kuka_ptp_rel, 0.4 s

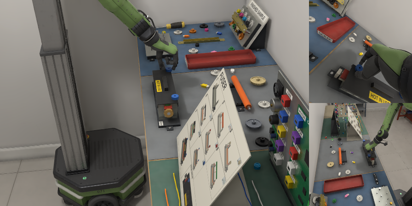R joints -54 96 119 -30 99, 366 -386 100, -1 2 -100, 100 -6 -1, 12, tips 15 29 125, 15 69 126, 6 44 74, -10 40 66. Torso joints 826. Base. Camera 158 -1817 843, 8 84 -53, 99 -14 -6

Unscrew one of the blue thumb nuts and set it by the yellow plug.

PTP_REL {A1 -0.05, A2 0.14, A3 -0.06, A4 0.07, A5 0.14}
GRIP(0.0)
SET_thumb({thumb_x 0.1, thumb_y 5.7, thumb_z -2.1})
SET_index({index_x 0.1, index_y -6.4, index_z -1.4})
SET_middle({middle_x 0.3, middle_y 0.0, middle_z -1.7})
SET_ring({ring_x 0.0, ring_y 0.0, ring_z -1.1})
